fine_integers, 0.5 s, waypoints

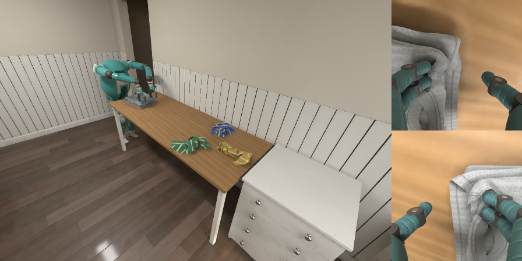R 625 -126 886, 21 -1 -98, -98 1 -21, 69, tips 0 -44 146, 12 43 147, -12 42 146. L 629 66 886, 21 -1 -98, 98 0 21, 70, tips 0 44 146, 12 -43 147, -12 -43 147. Base. Camera 2148 -1438 1666, -42 74 -52, 85 52 5
62472,-12634,88555,-20985,21233,-2325,6904,0,-4354,14559,1151,4285,14653,-1151,4234,14617,62920,6589,88625,21127,21009,2111,6964,0,4383,14566,1152,-4298,14662,-1152,-4284,14690,0,0,0

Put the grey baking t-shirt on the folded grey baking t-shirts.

68479,-11647,90063,-20205,20382,-3814,6990,0,-4312,14559,1151,4325,14655,-1151,4311,14620,68654,5457,90210,20224,20161,3620,7032,0,4416,14566,1151,-4337,14663,-1151,-4327,14691,-2,0,0
